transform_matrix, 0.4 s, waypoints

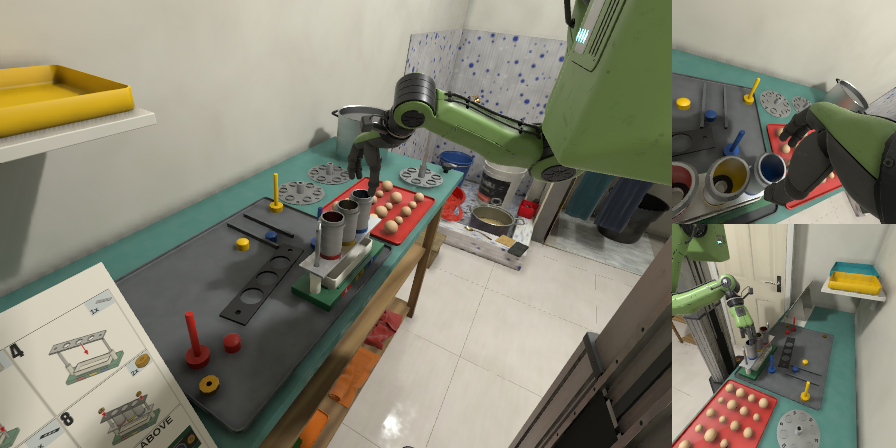R 357 -332 210, 1 1 -100, 64 -77 0, 64, tips 15 7 125, 24 86 125, 6 86 125, -10 40 66. Base. Camera 218 346 545, 23 -81 -55, -95 -32 7
matrix: 0.768 0.640 0.014 0.357 0.640 -0.769 0.014 -0.332 0.020 -0.002 -1.000 0.210; gripper: 0.064; thumb: 0.015 0.007 0.125; index: 0.024 0.086 0.125; middle: 0.006 0.086 0.125; ring: -0.010 0.040 0.066
base: 0.000 0.000 0.000

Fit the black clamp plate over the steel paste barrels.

matrix: 0.828 0.560 0.025 0.358 0.560 -0.828 -0.011 -0.332 0.015 0.023 -1.000 0.262; gripper: 0.055; thumb: 0.015 0.012 0.125; index: 0.024 0.079 0.125; middle: 0.006 0.079 0.125
